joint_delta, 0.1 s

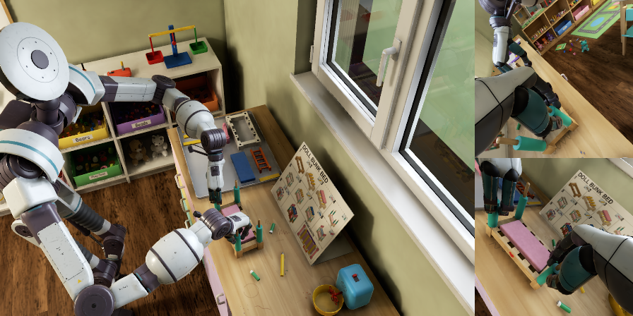R joints 62 43 -50 101 61 -61 -5, 712 -131 134, -1 1 -100, 67 74 0, 16, tips 21 39 153, 33 75 154, 9 75 154. L joints 67 45 -62 108 76 -60 -28, 609 68 133, 1 1 -100, -19 98 1, 16, tips 23 -38 153, 34 -74 154, 9 -75 154. Torso joints 496. Base. Camera 843 -1106 1564, -8 70 -71, 100 6 -5

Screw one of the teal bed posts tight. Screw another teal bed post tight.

R442470550557286432776485t501506498i499497499m500496498 L538462483418648401230485t499493498i499502499m500502499 B500500500
